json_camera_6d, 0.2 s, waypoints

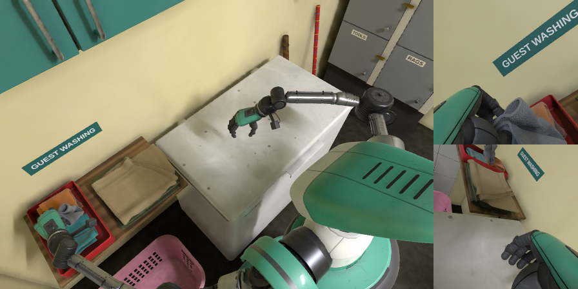R 104 -41 1119, -4 56 83, -100 0 -4, 50, tips 15 14 124, 21 79 125, 4 79 125, -13 80 122, -28 81 109. L -556 255 977, -32 15 94, 63 77 9, 0, tips 11 -42 121, 16 -60 124, 6 -45 62, -10 -43 56, -22 -42 51. Base. Camera 1906, -4 -56 -83
{"right": {"position": [0.104, -0.041, 1.119], "rotation": [0.022, 0.828, -0.561, -0.999, -0.002, -0.043], "gripper": 0.050, "thumb": [0.015, 0.014, 0.124], "index": [0.021, 0.079, 0.125], "middle": [0.004, 0.079, 0.125], "ring": [-0.013, 0.080, 0.122], "little": [-0.028, 0.081, 0.109]}, "left": {"position": [-0.556, 0.255, 0.977], "rotation": [0.706, -0.622, 0.339, 0.633, 0.769, 0.094], "gripper": 0.000, "thumb": [0.011, -0.042, 0.121], "index": [0.016, -0.060, 0.124], "middle": [0.006, -0.045, 0.062], "ring": [-0.010, -0.043, 0.056], "little": [-0.022, -0.042, 0.051]}, "base": [0.000, 0.000, 0.000]}

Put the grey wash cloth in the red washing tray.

{"right": {"position": [0.104, -0.042, 1.119], "rotation": [0.022, 0.828, -0.561, -0.999, -0.002, -0.043], "gripper": 0.050, "thumb": [0.015, 0.014, 0.124], "index": [0.021, 0.079, 0.125], "middle": [0.004, 0.078, 0.125], "ring": [-0.013, 0.080, 0.122], "little": [-0.028, 0.082, 0.109]}, "left": {"position": [-0.556, 0.259, 0.983], "rotation": [0.706, -0.622, 0.338, 0.630, 0.770, 0.100], "gripper": 0.000, "thumb": [0.020, -0.075, 0.102], "index": [0.024, -0.022, 0.102], "middle": [0.006, -0.045, 0.063], "ring": [-0.011, -0.043, 0.055], "little": [-0.021, -0.041, 0.052]}, "base": [0.000, 0.000, 0.000]}
